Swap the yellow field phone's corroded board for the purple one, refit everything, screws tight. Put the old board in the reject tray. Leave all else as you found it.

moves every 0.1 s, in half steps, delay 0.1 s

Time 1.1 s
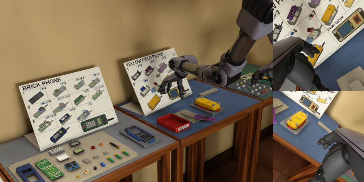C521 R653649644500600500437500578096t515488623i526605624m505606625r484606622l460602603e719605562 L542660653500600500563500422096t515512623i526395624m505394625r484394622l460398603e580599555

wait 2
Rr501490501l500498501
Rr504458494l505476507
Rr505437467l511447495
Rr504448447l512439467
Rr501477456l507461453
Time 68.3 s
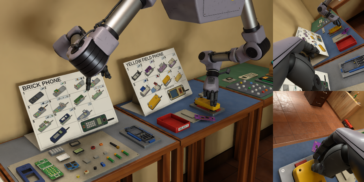C521 R595674654501600501455501411010t514534625i522559626m505558625r488542556l472540551e635588615 L454615585514598511435517426096t515512623i526395624m505394625r484394622l460398603e461563490

R500498500499616503500t501495499i501506499m500505500r500499502l500499501
R499498498501616502500r500499505l500499504
R499500498501616502500t500497500i500503500r500499505l500499504
R500500500501616502500t500499500r500499506l500499505
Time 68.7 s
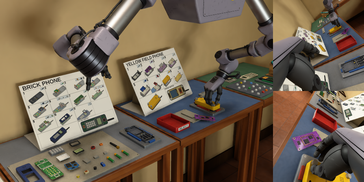C521 R594674654501600499403501476019t515530624i522565625m505563625r488541560l473539554e652578608 L454615585514598511435517426096t515512623i526395624m505394625r484394622l460398603e461563490

R500500500503612501500m500501500r500499505l500499504
R499500498503604501500r500499504l500499504
R499500498504590500500
R501498502504582500500r500500501
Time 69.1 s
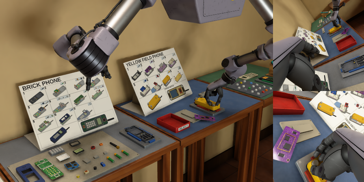C521 R594674654500600498410501544019t515530624i522564626m505564625r489540565l473538559e652576594 L454615585514598511435517426096t515512623i526395624m505394625r484394622l460398603e461563490

R498498501504570498500r500500501
R497500499502566499500
R497500499502562499500
R497500499502560499500
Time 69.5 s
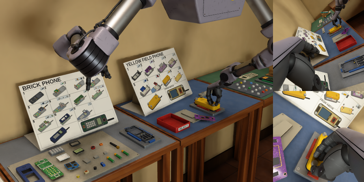C521 R594673654499600499450501586019t515530624i522564626m505564625r489540566l473538559e639579576 L454615585514599511435517426096t515512623i526395624m505394625r484394622l460398603e461563490

R497500499502562499500
R498502501502564499500
R499500503502566499500
R499500503502586499500
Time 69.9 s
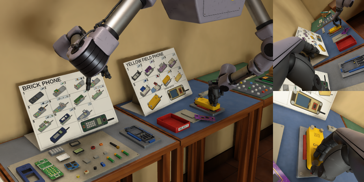C521 R594674654500600500495500600019t515530624i522564626m505564625r489540566l473538559e631581572 L454615585514599511435517426096t515512623i526395624m505394625r484394622l460398603e461563489

R498500501500604500500
R497500503500612500500
R499500503500612500500
R501498502499612498500
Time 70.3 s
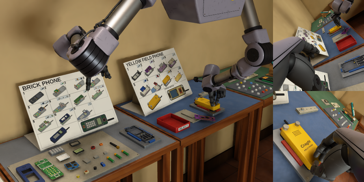C521 R594674654499600501569500572019t515530624i522564626m505564625r489540566l473538559e613588573 L454615585513599511435517426096t515512623i526395624m505394625r484394622l460398603e461563489

R500500500497616499500
R498500501497616499500
R500500500497616499500
R501500502497614499500
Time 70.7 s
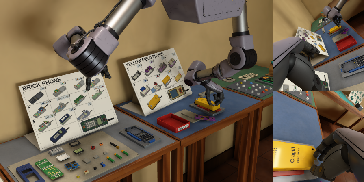C521 R594674654499600501600501495019t515530624i522564626m505564625r489540566l473538559e603595588 L454615585513599511435517426096t515512623i526395624m505394625r484394622l460398603e461563489

R501500502498608501500
R501500502496566502500
R500500500496524500500
hold
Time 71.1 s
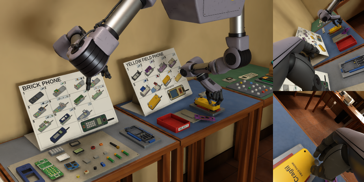C521 R595673655500600501584500446019t515530624i522564626m505564625r489540566l473538559e603597599 L454615585514598511435517426096t515512623i526395624m505394625r484394622l460398603e461563489

hold
R502502499t500501500i500497500m500498500
R501504497t500504500i499494500m500495500
R501504497
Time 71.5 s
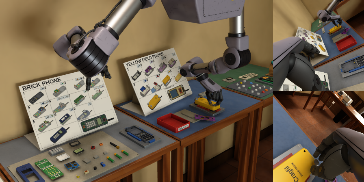C521 R594674654500600500584500446017t515530624i522563626m505563625r489540566l473538559e603597600 L454615585514599511435517426096t515512623i526395624m505394625r484394622l460398603e461563490

R501504497t500504500i499494500m500495500
R502502499501496502500t500504500i499494499m500495500
R500500500501492502500t500499500i500498499m500495500
R500500500500490500500m500495500
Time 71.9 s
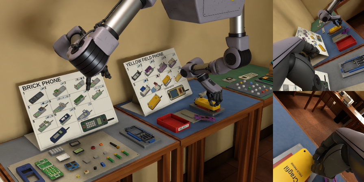C521 R595674654500600500586500449008t515533625i521557626m505556626r489540566l473538559e604597599 L454615585514599511435517426096t515512623i526395624m505394625r484394622l460398603e461563490

R498500501500486500500t501505499i500496499m500499499
R498500501500476500500t501510497i499494498m500498498r500500498l500500498
R498500501500462500500r500500497
R500500500500434500500i499493498m500497498l500500497
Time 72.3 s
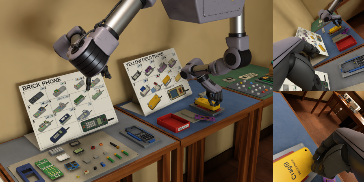C521 R595674654500600500594500465007t515535624i521557625m505556625r489540564l473538558e603596595 L454615585514599511435517426096t515512623i526395624m505394625r484394622l460398603e461563490

R500500500500406500500t500508498r500500497
R500500500502392499500t500509498m500496498r500500497l500500498
R500500500503390501500t501510497l500500498
R500500500503390501500t501512496i499493497m500496498r500500497l500500498
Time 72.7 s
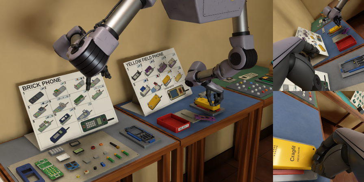C521 R594674654500600499595500530006t515535624i521556626m505556625r489540561l473538556e604594583 L454615585514599511435517426096t515512623i526395624m505394625r484394622l460398603e461563490

R498500501503388501500l500500498
R498500501501386502500r500501497l500501498
R498500501501390502500t502511497i499492498l500501498
R500500500501390502500
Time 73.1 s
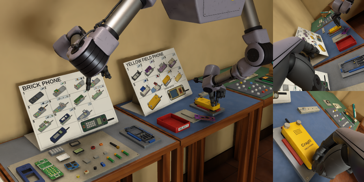C521 R594674654501600499532501595006t514535624i521556625m505556625r488541558l473539553e622585571 L454615585514598511435517426096t515512623i526395624m505394625r484394622l460398603e461563490

R500498500501394502500r500501498l500501498
R500498500501412502500
R501500502501430502500
R501500502501436502500
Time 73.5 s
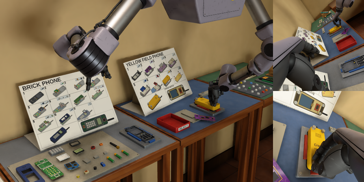C521 R594674654501600500465500594006t515534624i521556626m505555625r488542556l472540551e635580574 L454615585514598511435517426096t515512623i526395624m505394625r484394622l460398603e461563490

R501498502501438502500
R500500500500436500500
R498500501500436500500
R498500501498434501500
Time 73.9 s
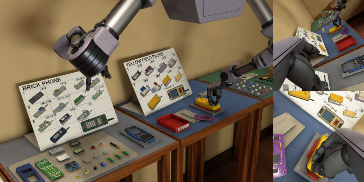C521 R594674654500600501426499568006t515534624i521556626m505555624r488542556l472540551e644578582 L454615585514598511435517426096t515512623i526395624m505394625r484394622l460398603e461563490

R498500501497422499500
R498498501498410501500
R498498501498398501500
R498500501498394501500
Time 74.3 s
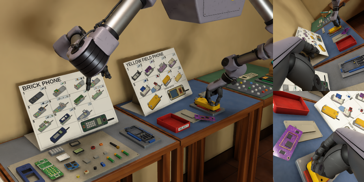C521 R594674654500600501402500519006t515534624i521556626m505555624r488542556l472540551e652576596 L454615585514598511435517426096t515512623i526395624m505394625r484394622l460398603e461563490

R498500501498390501500
R500500500498390501500t500512496m500498500r500501500l500501500
R500500500497386499500
R499500503497386499500
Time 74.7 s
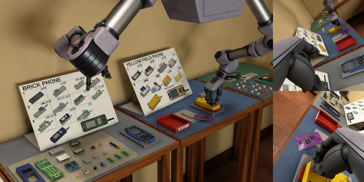C521 R594674654499600501420500440006t515534624i521556626m505555625r488542556l472540551e648580612 L454615585514599511435517426096t515512623i526395624m505394625r484394622l460398603e461563490

R499500503499390498500
R498500501498390496500
R498502501500388496500
R498502501500390496500
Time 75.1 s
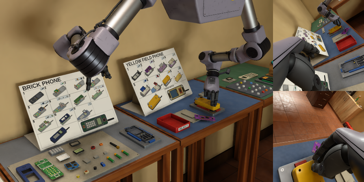C521 R595674654499600501490500401006t515535624i521556626m505555625r488543556l472540551e629591615 L454615585513599511435517426096t515512623i526395624m505394625r484394622l460398603e461563490

R498500501498420496500
R497500499498466496500
hold
hold
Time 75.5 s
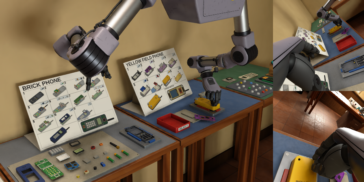C521 R595674654499600500535500406006t515535624i521556626m505555625r488543556l472540551e614596610 L454615585514598511435517426096t515512623i526395624m505394625r484394622l460398603e461563490

R498500501499504498500t501510497
R500500500500516500500t500505499i500497499m500499500
R500500500502556499500t500499500i500501500m500501500
R500500500500594500500
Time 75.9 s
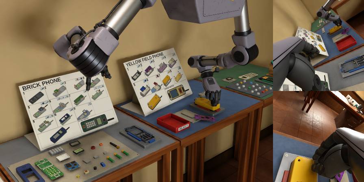C521 R594674654500600501517501401007t514534624i521557626m505556626r488543556l472540551e619595612 L454615585514599511435517426096t515512623i526395624m505394625r484394622l460398603e461563490

R501500502498612501500t500499500m500501500
R500498500498616501500t500499500i500500499m500501500
R500496500498614501500t500498500i500501500m500502500
R500498500499614503500t500495500i501506500m500507500r500499502l500499501
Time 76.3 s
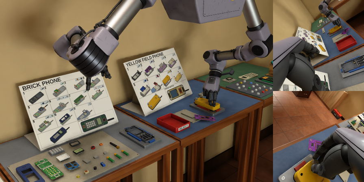C521 R594674654501600500437500422011t514532624i521559626m505557626r488543556l472540551e640585615 L454615585514598511435517426096t515512623i526395624m505394625r484394622l460398603e461563489

R502498499501616502500t501495500i501508499r500499505l500499504
R503500497500616500500t501497500i500505499r500497506l500499504
R501500497501616502500t501500500i500501499r500498506l500499505
R500500500501614502500t500502500r500499505l500499504
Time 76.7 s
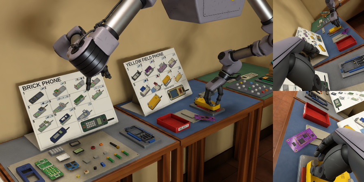C521 R594674654500600499400500498021t515528624i522565625m505564626r489540562l473539555e653576604 L454615585514598511435517426096t515512623i526395624m505394625r484394622l460398603e461563490

R499500498503600501500r500500504l500499504
R499500498502590499500i500499500
R499500498502582499500
R500500500502574499500l500499501
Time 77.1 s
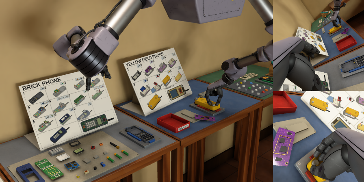C521 R594674654500600499422500562019t515530624i522564625m505564626r489540566l473538559e647577585 L454615585514598511435517426096t515512623i526395624m505394625r484394622l460398603e461563490

R499502498502566499500
R498502501502564499500
R497500499502564499500
R497500499501564497500
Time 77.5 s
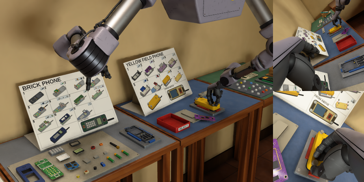C521 R594674654499600499455500589019t515530624i522564625m505564626r489540566l473537560e639579576 L454615585514599511435517426096t515512623i526395624m505394625r484394622l460398603e461563490

R498500501501564497500
R496500502502570499500
R498500501502586499500
R501500502500606500500
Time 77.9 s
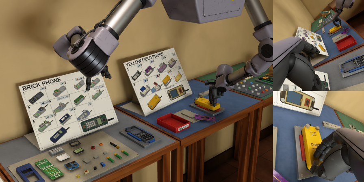C521 R594674654500600500515500599019t515530624i522564625m505564626r489540566l473537560e626583571 L454615585514599511435517426096t515512623i526395624m505394625r484394622l460398603e461563490

R499500503500614500500
R499500503500614500500
R500500500499614498500
R500500500497614499500
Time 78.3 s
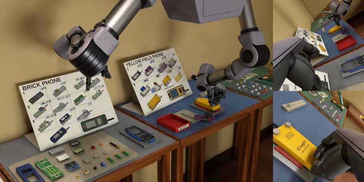C521 R594674654499600501584500554019t515530624i522564625m505564626r489540566l473537560e609590576 L454615585513599511435517426096t515512623i526395624m505394625r484394622l460398603e461563489

R501500502497614499500
R501502502497614499500
R500502500497616499500
R500500500496606500500
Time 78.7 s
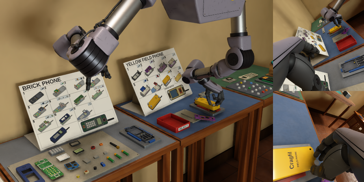C521 R594674654499600501598501482019t515530624i522564625m505564626r489540566l473537560e603595588 L454615585513599511435517426096t515512623i526395624m505394625r484394622l460398603e461563489

R501498502496562500500
hold
hold
hold
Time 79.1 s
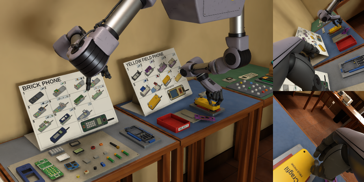C521 R594674654500600500584500446019t515530624i522564625m505564626r489540566l473537560e603597600 L454615585514599511435517426096t515512623i526395624m505394625r484394622l460398603e461563490

R500502500t500502500i500499500m500497500
R499504498t500505500i500496500m500494500
R499504498
Rt500505500i500495500m500494499
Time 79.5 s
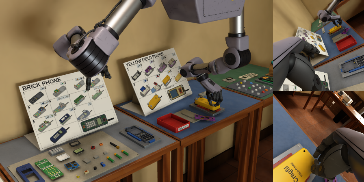C521 R594674654500600500584500446013t515533624i522562625m505560626r489540566l473537560e603597600 L454615585514599511435517426096t515512623i526395624m505394625r484394622l460398603e461563490

R500502500501496502500t500505500i500495500m500494500
R500502500501492502500t500499500i500495500m500494500
R499500498500490500500t501504499i500499500m500498499
R500500500500486500500t501510496i500497498m500497497r500500498l500500498
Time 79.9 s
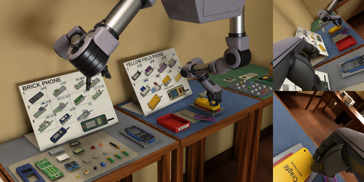C521 R595674654500600500587500450008t515533625i521558626m505555626r489540566l473537560e603597598 L454615585514598511435517426096t515512623i526395624m505394625r484394622l460398603e461563490

R498502501500476500500t501516494i500495497m500496496r500500497l500500497
R500500500500462500500t501515495m500494497
R500500500500434500500i499492498r500500497l500500497
R500500500502406499500t501512496r500500497
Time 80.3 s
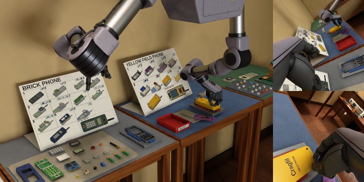C521 R594675654499600500596500472005t515537624i522559625m505556625r489540563l473537557e602596595 L454615585514599511435517426096t515512623i526395624m505394625r484394622l460398603e461563490

R500498500503392501500l500500498
R501498502503388501500m500494497r500500497l500500498
R501500502502388499500
R499500503502390499500r500501497l500501498
